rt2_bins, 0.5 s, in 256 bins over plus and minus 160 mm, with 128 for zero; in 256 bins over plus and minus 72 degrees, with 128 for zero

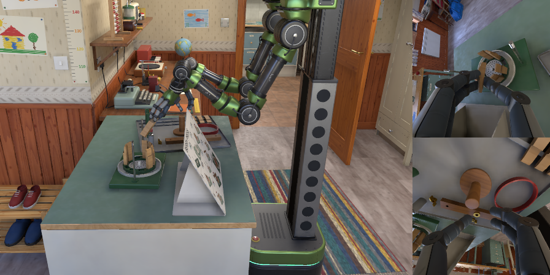R 557 -70 145, -18 33 -93, -77 -63 -7, 31, tips 0 -25 145, 12 23 146, -12 24 146. L 659 319 228, 56 46 -69, -15 -76 -63, 2, tips 0 10 144, 12 -10 146, -12 -9 146. Base. Camera 416 1827 790, 1 -92 -39, -100 -2 2

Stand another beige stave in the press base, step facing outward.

0 114 61 110 111 122 108 192 128 128 128 128 128 128 128 128 128 149 203 103 96 158 165 255 128 128 128 128 128 128 128 128 128 128 128 128
